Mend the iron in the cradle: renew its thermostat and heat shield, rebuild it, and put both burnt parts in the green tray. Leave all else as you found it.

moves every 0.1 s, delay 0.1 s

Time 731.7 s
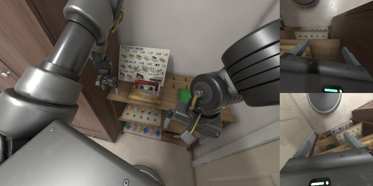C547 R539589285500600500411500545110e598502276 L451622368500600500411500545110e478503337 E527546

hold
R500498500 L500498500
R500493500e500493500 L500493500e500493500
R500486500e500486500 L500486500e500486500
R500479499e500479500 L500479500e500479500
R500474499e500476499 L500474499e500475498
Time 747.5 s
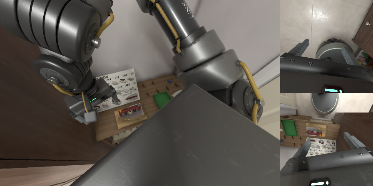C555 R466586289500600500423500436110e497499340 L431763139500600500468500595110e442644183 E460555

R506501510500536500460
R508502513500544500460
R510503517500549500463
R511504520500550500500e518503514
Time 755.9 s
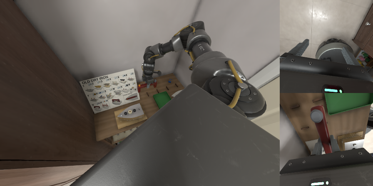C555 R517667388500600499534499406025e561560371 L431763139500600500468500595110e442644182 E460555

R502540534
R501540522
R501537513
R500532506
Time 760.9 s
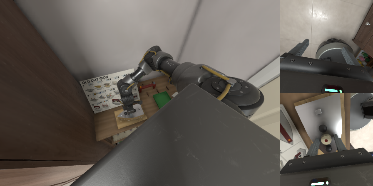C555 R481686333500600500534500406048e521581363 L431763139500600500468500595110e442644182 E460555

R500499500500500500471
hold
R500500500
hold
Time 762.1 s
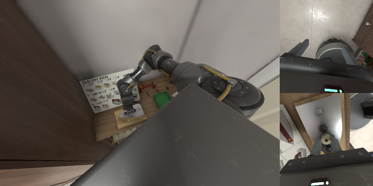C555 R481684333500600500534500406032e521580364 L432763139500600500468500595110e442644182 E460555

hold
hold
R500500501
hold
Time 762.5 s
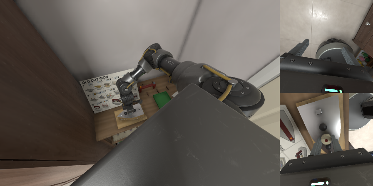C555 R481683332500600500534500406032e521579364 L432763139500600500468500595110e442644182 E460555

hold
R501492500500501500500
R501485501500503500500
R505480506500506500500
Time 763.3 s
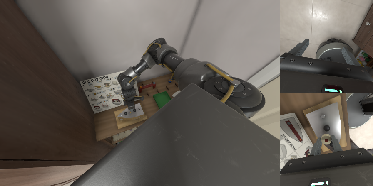C555 R487674340500600500521500402032e532572369 L432763139500600500468500595110e442644183 E460555

R537504547500517500500e549492507
R537512548500517500500e546498503
R535519546500517500500e539503500
R531528542500514500500
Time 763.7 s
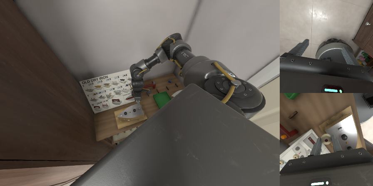C555 R500676358500600500498500400032e549570370 L431763139500600500468500595110e442644182 E460555

R527535536501512500500
R520539526501508500500
R513539517501506501500
R506534508
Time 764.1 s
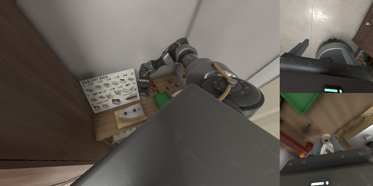C555 R510690371500600500483500401032e554578368 L431763139500600500468500595110e442644183 E460555

R502528503
R500520500500500500500
R499514499
hold
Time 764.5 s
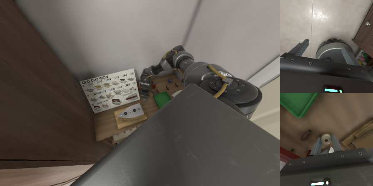C555 R512701372500600500481500402032e551584366 L432763139500600500468500595110e442644183 E460555

R500502500500500500516
hold
hold
hold
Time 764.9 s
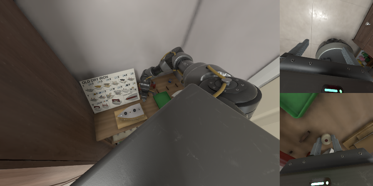C555 R511702372500600500481500402045e551585366 L431763139500600500468500595110e442644183 E460555

hold
hold
R500491499e500491503
R499480498500500500489
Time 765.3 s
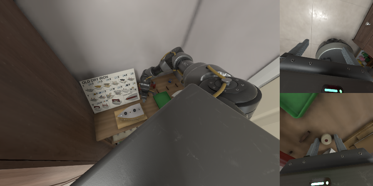C555 R512701372500600500481500402048e551584366 L431763139500600500468500595110e442644182 E460555

R497465495500502500500
R494455489500505500500
R486448478500511500500
R480449466500517500500e497478506
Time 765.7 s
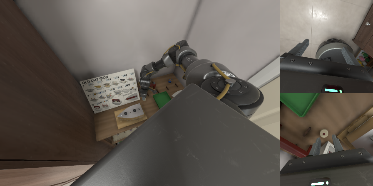C555 R509685368499600500474500403037e555575369 L431763139500600500468500595110e442644182 E460555

R473457455499523499500e484485505
R470467449499527499500e472493503
R469479448499528499500e464503500
R472489451500527500500e460508497
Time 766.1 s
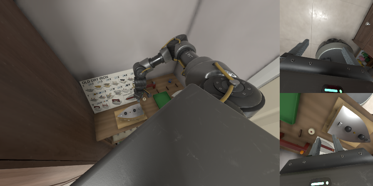C555 R498671350500600500444500417037e547571370 L432763139500600500468500595110e442644182 E460555

R477500459500523500500e463512495
R482507467500517500500
R489511480499510500500
R494512490
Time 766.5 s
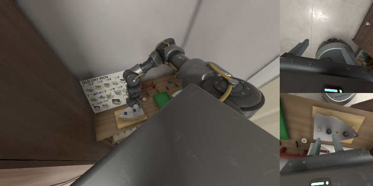C555 R491672336500600500425500434037e535576368 L432763139500600500468500595110e442644183 E460555

R499508498
R500503500500500500500
hold
hold
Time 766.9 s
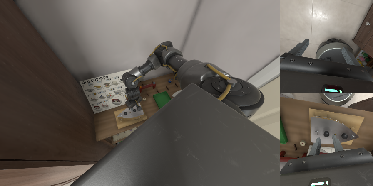C555 R490674336500600500425500434037e534578367 L431763139500600500468500595110e442644182 E460555

hold
R500509500500499500500
R500519501500498500500
R500526501
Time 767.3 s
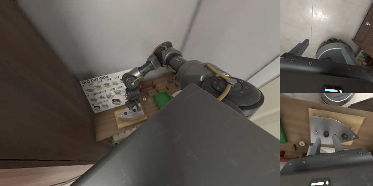C555 R490678336500600500425500433037e534580367 L431763139500600500468500595110e442644182 E460555

R500525501
R500519499
R500511499500496500476
R500504500500476501500e496496501
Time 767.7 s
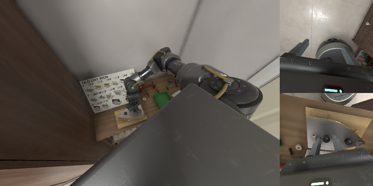C555 R490685336500600500427500432037e534585365 L431763139500600500468500595110e442644182 E460555

R500501500500453501500
R500499501500440500500
R500499500500437500500e490489502
R500499500500435500500
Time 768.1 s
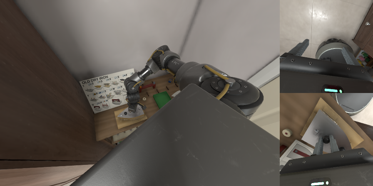C555 R490686336500600500489500401021e531581366 L431763139500600500468500595110e442644183 E460555

R500499500501435500500
R500499500501435500500e488488501
R500499500501436500500
R500499500501435500500e497495501
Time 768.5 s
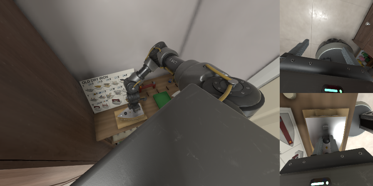C555 R490686336500600500570500429021e527577366 L431763139500600500468500595110e442644182 E460555

R500499500500436500500
R500499500500436500500e502501500
R500499500500436500500
R500499500500435501500e503502500
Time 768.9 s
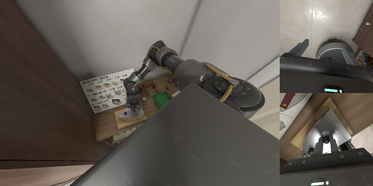C555 R490686336500600500600500507021e527577366 L431763139500600500468500595110e442644182 E460555

R500499500500435501500
R500499500500435501500e502501500
R500499500500436501500
R500499500500436501500e504502500
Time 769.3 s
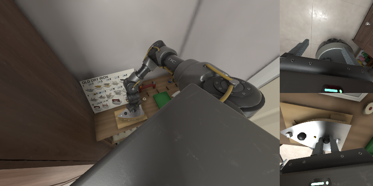C555 R490686336500600500558500582021e526577366 L432763139500600500468500595110e442644182 E460555

R500499500500436501500
R500499500500435501500e502501500
R500499500500435500500e502500501
R500499500500436500500
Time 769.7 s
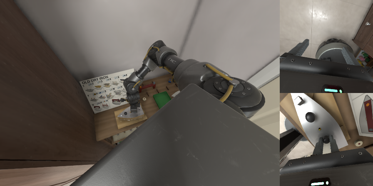C555 R490686336500600500474500597021e527577366 L432763139500600500468500595110e442644182 E460555

R500499500500436500500e503500501
R500499500500435500500
R500499500500436500500
R500499500500435500500
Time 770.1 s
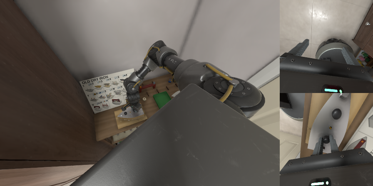C555 R490686336500600500410500543021e526576366 L431763139500600500468500595110e442644182 E460555

R500499500500443500510
R500499500500485500500
R500499500500531500500
R501500500500559500500
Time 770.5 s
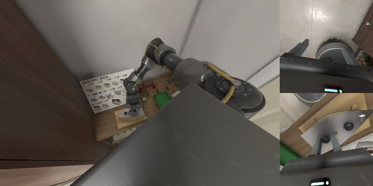C555 R490685336500600500402500518031e525575367 L432763139500600500468500595110e442644182 E460555

R501500500500565500500e510509500
R501500500500566500500
R500500500500566500500
R499500500500566500500
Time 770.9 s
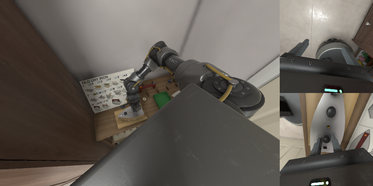C555 R490685336500600500452500588031e529579366 L432763139500600500468500595110e442644183 E460555

R500500500500566500500
R501500500500566500500
R500500500500566500500e508509498
R500500500500566500500
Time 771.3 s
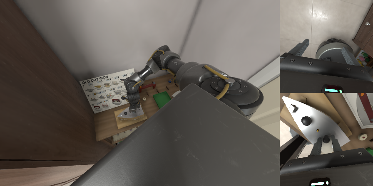C555 R490685336500600500538500592031e533583365 L431763139500600500468500595110e442644182 E460555

R500500500500566500500
R500500500500566500500
R500500500500566500500e506509497
R500500499500566500500
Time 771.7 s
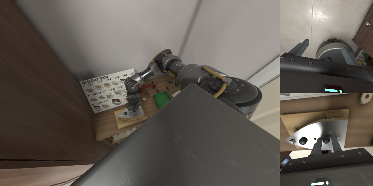C555 R490685336500600500596500528031e536588364 L431763139500600500468500595110e442644182 E460555

R500500499500566500500
R499500500500566500500
R500500500499565500500
R501500500499565500500e505508497
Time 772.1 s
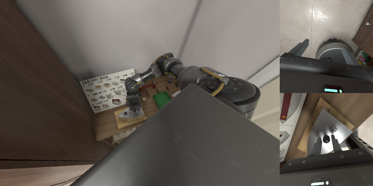C555 R490685336500600500582500442031e539592363 L432763139500600500468500595110e442644182 E460555

R501500500500566500500
R500500500500567499500
R500500500500567500500e500502499
R500500500500566500500
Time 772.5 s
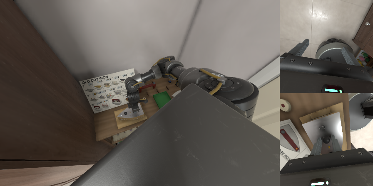C555 R490685336500600500506500400031e540594362 L431763139500600500468500595110e442644183 E460555

R500500500500557500485e500500500
R500500500499516500500
R499500500500470500500
R500500500500442500500
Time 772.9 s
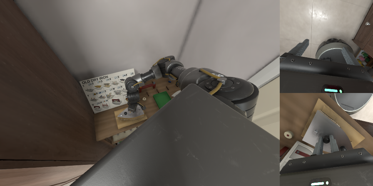C555 R490685336500600500478500402021e540593362 L431763139500600500468500595110e442644183 E460555

R500500500500434500500
R500500500500433500500e492489504
R500500500500433500500
R500500500500434500500
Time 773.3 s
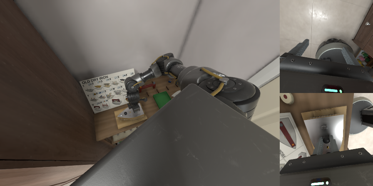C555 R490685336500600500562500422021e538590364 L431763139500600500468500595110e442644183 E460555

R500500500500434500500
R500500500500434500500e492489504
R500500500500434500500
R500500500500434500500
